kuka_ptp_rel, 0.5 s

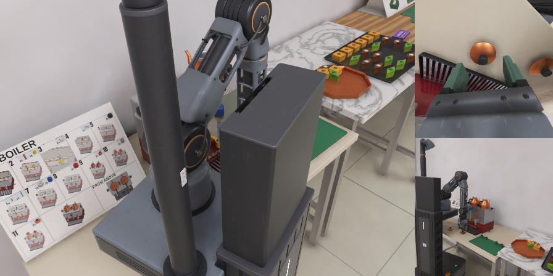R joints 99 42 136 0 1 56, 16 -277 791, 0 0 -100, -41 91 0, 69. Torso joints 544. Base. Camera -333 462 1604, 43 -64 -63, -85 -53 -5

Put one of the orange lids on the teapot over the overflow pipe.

PTP_REL {A1 0.25, A2 5.03, A3 -2.57, A4 0.02, A5 -2.47, A6 -0.27}
GRIP(35.4)
